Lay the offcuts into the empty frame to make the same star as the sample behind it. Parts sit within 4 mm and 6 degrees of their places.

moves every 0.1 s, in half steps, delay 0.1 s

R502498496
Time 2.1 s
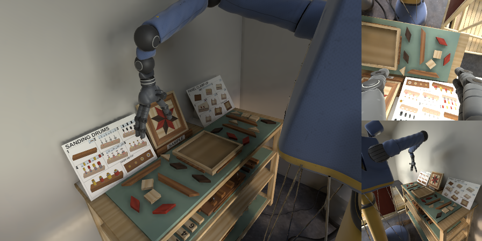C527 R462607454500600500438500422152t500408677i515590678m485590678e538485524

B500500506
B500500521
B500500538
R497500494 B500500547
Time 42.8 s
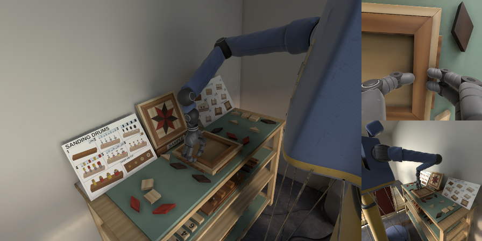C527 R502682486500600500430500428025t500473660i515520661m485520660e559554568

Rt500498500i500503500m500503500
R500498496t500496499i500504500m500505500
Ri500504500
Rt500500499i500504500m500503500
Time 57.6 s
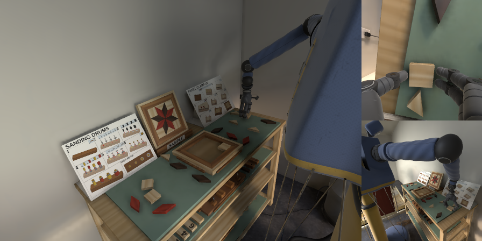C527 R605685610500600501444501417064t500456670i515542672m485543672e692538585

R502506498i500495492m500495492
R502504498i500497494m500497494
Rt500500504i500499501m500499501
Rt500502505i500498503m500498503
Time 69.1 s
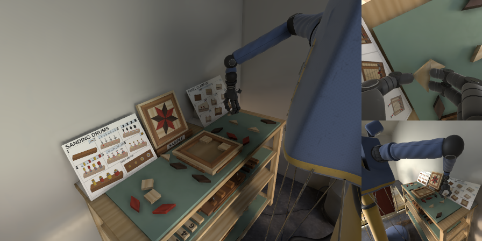C527 R572670595500600501541501409032t500471659i515525660m485525660e669534592

R453498408498430500500e439496510
R453498408498430500500
R451496408500430500500
R455498408500430500500
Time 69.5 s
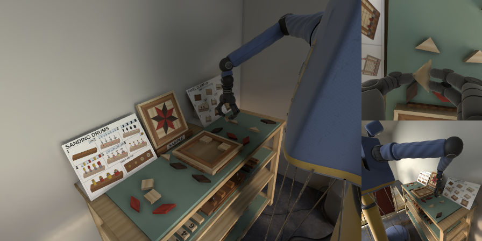C527 R562670576500600501581501441032t500471659i515525660m485525660e656534594

R455498408498430500500e426496505
R453496408498430500500
R453496408500430500500
R453498408500430500500
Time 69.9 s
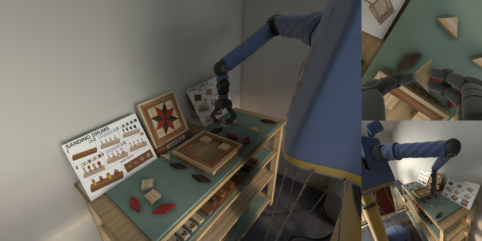C527 R552670557500600501599500489032t500471659i515525660m485525660e639533595

R453498408498430500500e411500492
R454500410498430500500e409500490
R458506413500434500500e408504486
R462514419500440500500e414512484
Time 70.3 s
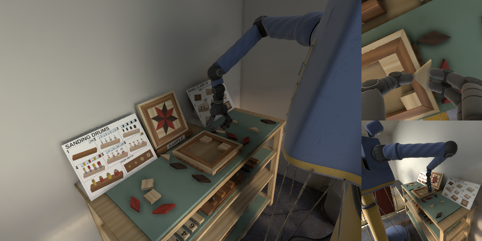C527 R542671538500600501592500540032t500471659i515525660m485525660e618533593

R468520435500454502500e432512486
R480522454498466500500
R490516475498482500500
R497512488500492500500
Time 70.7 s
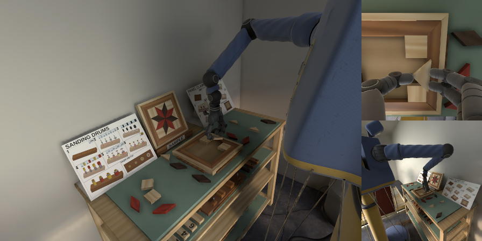C527 R535675525500600501572499569032t500471659i515525660m485525660e602535590

R499504494500498502500
hold
hold
hold
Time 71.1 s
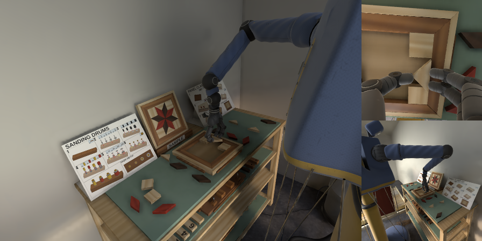C527 R535677523500600501569500572032t500471659i515525660m485525660e600536589

hold
R502498498
hold
hold
hold
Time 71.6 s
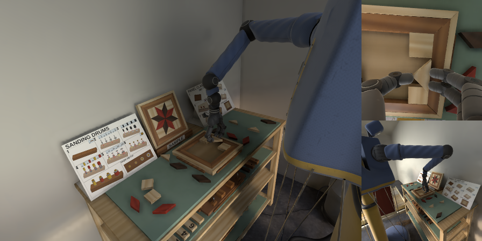C527 R535677523499600500569500572032t500471659i515525660m485525660e601537589

R504498498
hold
R504502500
R502508498
R502514498
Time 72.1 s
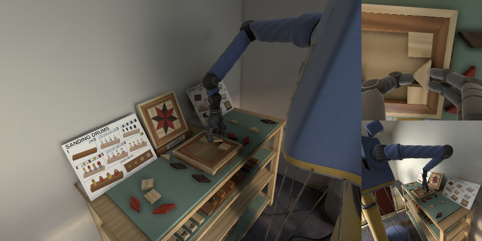C527 R535678524499600501569500572032t500471659i515525660m485525660e601537590

R502514498
R502514500
R504510502t500505498i500496498m500496498
R504504500t500502499i500498499m500499499
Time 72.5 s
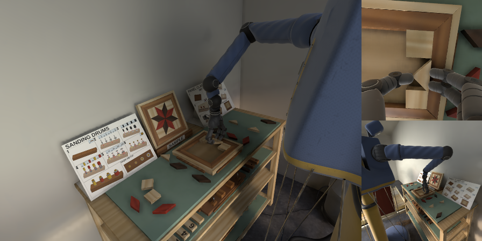C527 R536682524500600500569500572032t500471659i515525660m485525660e601539589

Rt500499500i500501500m500501500
Rt500498500i500503501m500503501
Rt500497500i500505501m500505501
Ri500505500m500505500
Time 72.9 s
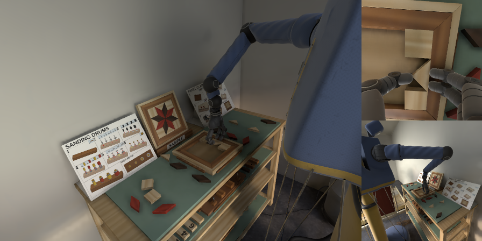C527 R536682524499600500569500572035t500469659i515526660m485526660e601540590

R500498498
Rt500500499
hold
Rt500501500
Rt500501500m500499500
Ri500499500
hold
R500494496
R497484492
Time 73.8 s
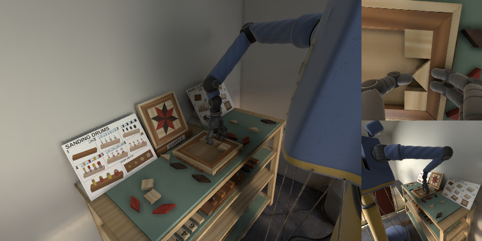C527 R536682524499600500569500572039t500468659i515530660m485530660e601540590

R488470483t500496500i500504500m500504500
R468454463t500492506i500508508m500508508
R446448439t500489511e428474477
R428460416i500506507m500506507e398480465
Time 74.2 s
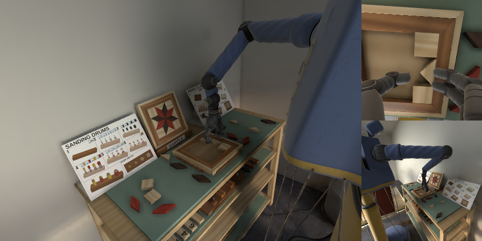C527 R531675519499600500570500572051t500463662i515536665m485536665e598537589

R417476405t500494507i500505505m500505505e383494450
R412488400t500499502e380508441
R411494402500502500500t500499501e386514436
R415498401t500501498e391516432
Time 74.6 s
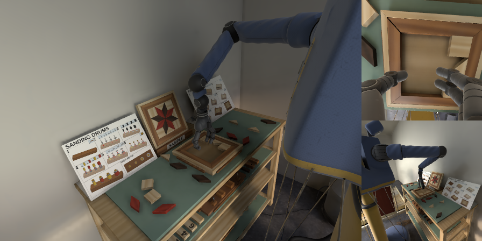C527 R514671500500600501570500572064t500456671i515542671m485542671e573535578

R414496399t500502498e397512429
R412496400t500501499
R412500400
R410498400
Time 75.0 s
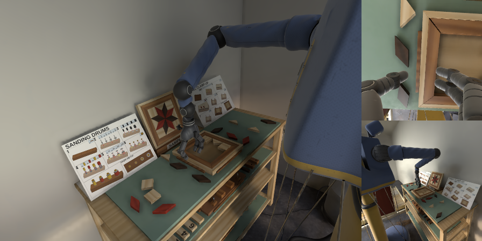C527 R495671479500600500570500571063t500457670i515542671m485542672e550537563

R412496400
R412496400e422508411
R415498401e425506406
R413498402
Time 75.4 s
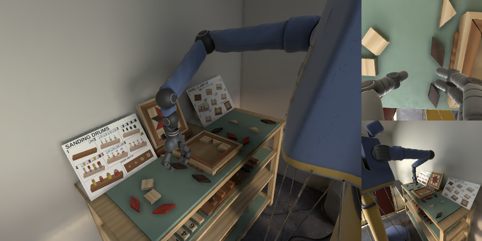C527 R476671459500600500570500571063t500457670i515542671m485542672e531540544

R412500400
R415506401
R421512409
R435516426500500504500
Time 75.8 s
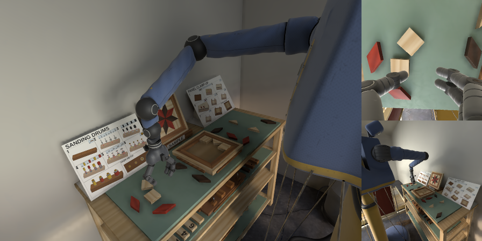C527 R458672438501600500570499571063t500457670i515542671m485542672e517543522

R451516442
R471514467
R486508483
R498504496
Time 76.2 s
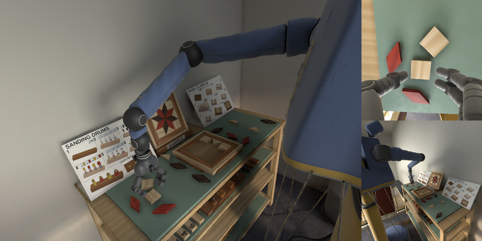C527 R449675428500600500570500571063t500457670i515542671m485542672e510547507

hold
hold
hold
hold
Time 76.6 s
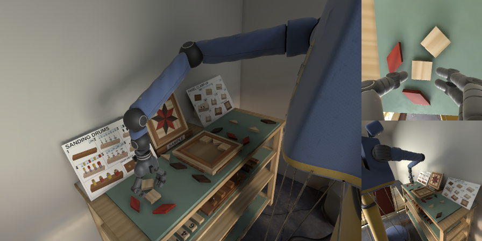C527 R449676428499600500570501571063t500457670i515542671m485542672e510547507

R500514498
R500530498500502500500
R502540500
R502538500
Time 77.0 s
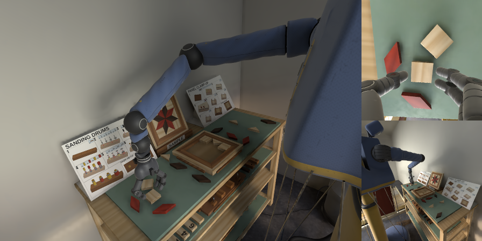C527 R448680428499600500571500571063t500457670i515542671m485542672e510549506

R502526498
R502514496t500502498i500496494m500496494
R502508496t500505492i500495492m500495492
R502508498i500496493m500496493
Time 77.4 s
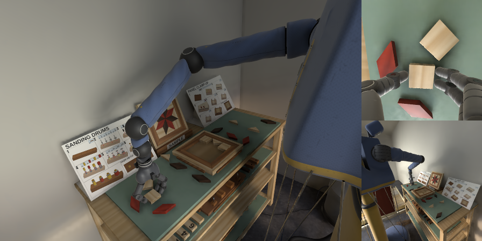C527 R448686428499600500571500570061t500457669i515541670m485541670e510554505

R502506498t500502496
Rt500500505i500499502m500499502
Rt500502505i500498502m500498502
R502498500t500504504i500496502m500496502
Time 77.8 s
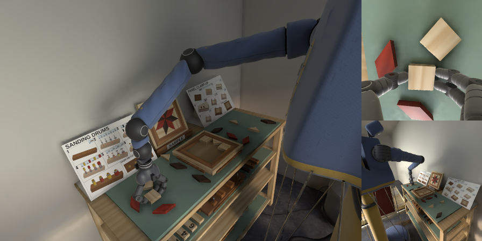C527 R448687428499600500571501571055t500460665i515538665m485538665e510555505

Rt500504501i500496500m500496500
R502500500t500506497i500495496m500495496
R502494500
R502478500i500496497m500496497
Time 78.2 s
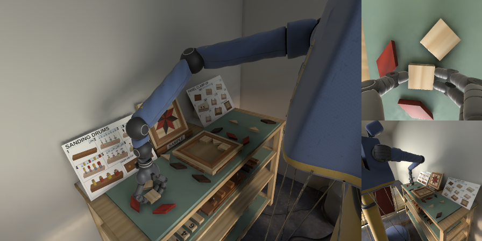C527 R448686428499600500571501571053t500460667i515536664m485536665e510554505

R506454501i500497499m500497499
R521434512
R541426528
R565442550e526456570
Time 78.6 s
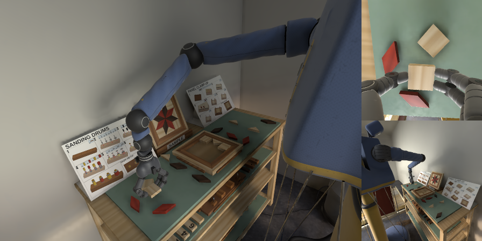C527 R451676430498600500571501571053t500460666i515536663m485536664e511549509

R582466567
R595486574
R597496577
R599500577
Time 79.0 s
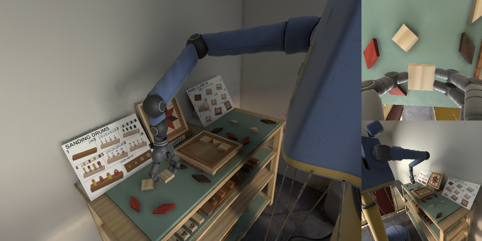C527 R469670444498600500571501571053t500460666i515536664m485536664e519542527

R599500575502498496500
R599500575
R597498573e570490584
R597500575500500498500e578492585
